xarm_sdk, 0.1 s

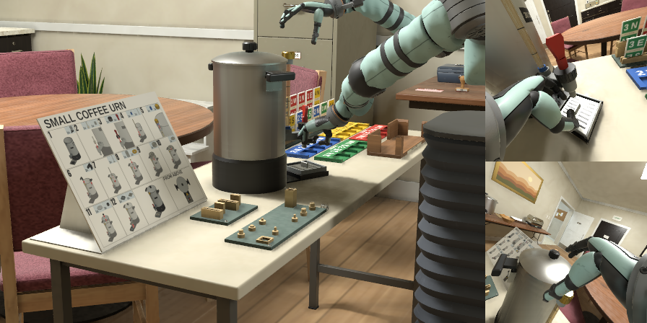R 557 -82 403, 21 58 -79, 79 38 49, 81, tips 13 -8 104, 19 88 104, 5 83 106. L 535 -150 87, 24 -41 -88, -88 -47 -2, 13, tips 14 -22 91, 15 -57 92, 5 -37 62. Base. Camera -286 1744 548, 47 -85 -24, -88 -48 0
right.set_servo_cartesian([557.2, -82.2, 402.8, 148.3, -21.9, 128.7])
right.set_gripper_position(850)
right.move_thumb(12.6, -8.2, 103.9)
right.move_index(19.3, 88.5, 104.5)
right.move_middle(4.9, 82.6, 105.7)
left.set_servo_cartesian([534.8, -150.1, 86.8, -178.5, -28.4, -62.8])
left.set_gripper_position(132)
left.move_thumb(14.0, -21.9, 90.7)
left.move_index(14.6, -57.1, 91.7)
left.move_middle(5.3, -36.9, 62.1)
base.move(0.0, 0.0, 0.0)

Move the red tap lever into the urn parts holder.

right.set_servo_cartesian([557.5, -82.3, 402.7, 148.3, -21.9, 128.7])
right.move_thumb(13.2, -10.2, 104.0)
right.move_index(19.7, 88.8, 104.4)
right.move_middle(5.6, 89.7, 105.6)
left.set_servo_cartesian([535.0, -150.0, 86.7, -178.5, -28.3, -62.8])
left.set_gripper_position(137)
left.move_thumb(14.2, -21.5, 90.8)
left.move_index(14.3, -58.1, 91.4)
left.move_middle(5.3, -36.9, 62.2)
base.move(0.1, -0.2, 0.0)
